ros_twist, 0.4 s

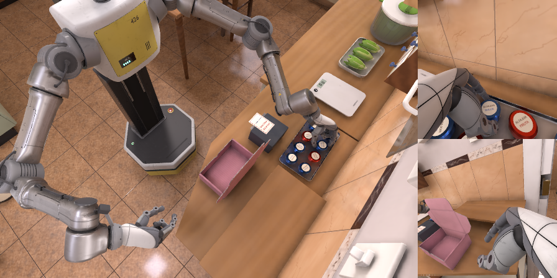R 647 -337 169, -13 73 -67, 98 18 0, 16, tips 15 28 134, 17 73 135, 7 47 80, -11 43 71. L 899 292 26, 39 -31 -86, -69 -73 -5, 28, tips 14 -20 134, 16 -82 136, 6 -47 80, -11 -43 71. Base. Camera 806 -311 896, -29 31 -90, 74 67 -1

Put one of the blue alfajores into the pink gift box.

right_twist: {linear: {x: 0.000, y: 0.000, z: 0.000}, angular: {x: 0.00, y: 0.00, z: 0.00}}
right_gripper: {position: 0.017}
right_thumb: {thumb_x: 0.000, thumb_y: 0.000, thumb_z: 0.000}
right_index: {index_x: 0.000, index_y: 0.000, index_z: 0.000}
right_middle: {middle_x: 0.000, middle_y: 0.000, middle_z: 0.000}
right_ring: {ring_x: 0.000, ring_y: 0.000, ring_z: 0.000}
left_twist: {linear: {x: 0.000, y: 0.000, z: 0.000}, angular: {x: 0.00, y: 0.00, z: 0.00}}
left_gripper: {position: 0.011}
left_thumb: {thumb_x: 0.002, thumb_y: -0.034, thumb_z: -0.006}
left_index: {index_x: 0.003, index_y: 0.032, index_z: -0.006}
left_middle: {middle_x: 0.000, middle_y: 0.000, middle_z: -0.014}
left_ring: {ring_x: 0.000, ring_y: 0.000, ring_z: -0.013}
cmd_vel: {linear: {x: 0.000, y: 0.000}, angular: {z: 0.000}}
